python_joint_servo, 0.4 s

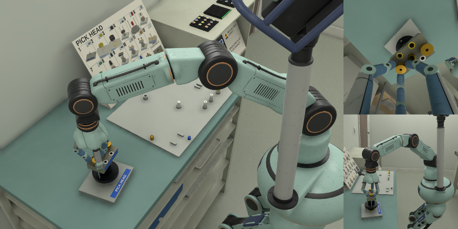R joints -56 46 52 -8 77 -161, 358 535 159, 0 0 -100, -78 -63 0, 27, tips 0 -21 146, 18 10 147, -19 10 146. Torso joints 258. Base. Camera -285 889 1041, 49 -52 -70, -72 -69 1
arm.servo_j([-0.980, 0.810, 0.913, -0.132, 1.336, -2.816])
arm.gripper.move(0.027)
arm.move_thumb(0.000, -0.021, 0.146)
arm.move_index(0.018, 0.010, 0.147)
arm.move_middle(-0.019, 0.010, 0.146)
torso.move(0.258)
base.move(0.000, 0.000, 0.000)

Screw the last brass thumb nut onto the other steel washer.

arm.servo_j([-0.980, 0.809, 0.914, -0.132, 1.335, -2.801])
arm.gripper.move(0.005)
arm.move_thumb(0.000, -0.011, 0.143)
arm.move_index(0.005, 0.003, 0.141)
arm.move_middle(-0.007, 0.004, 0.141)
